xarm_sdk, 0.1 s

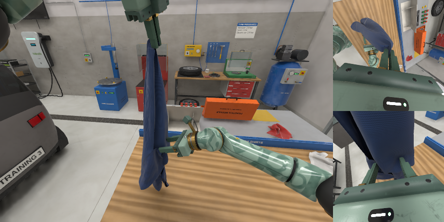R 529 54 1248, 30 83 -48, 94 -35 -2, 60. L 533 83 1632, 42 -11 -90, 77 -48 42, 4. Base. Head 6 29. Camera 107 9 1641, 87 9 -48, 10 -100 0
right.set_servo_cartesian([528.6, 53.8, 1247.8, -177.6, -61.5, 67.7])
right.set_gripper_position(463)
left.set_servo_cartesian([533.3, 82.8, 1632.1, 155.2, -6.7, 61.0])
left.set_gripper_position(34)
base.move(0.0, 0.0, 0.0)
head.move(5.7, 28.6)

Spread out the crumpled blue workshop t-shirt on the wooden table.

right.set_servo_cartesian([528.5, 53.8, 1247.8, -177.6, -61.5, 67.7])
left.set_servo_cartesian([533.1, 82.9, 1632.5, 155.2, -6.7, 61.1])
left.set_gripper_position(18)
base.move(-0.2, 0.2, 0.0)
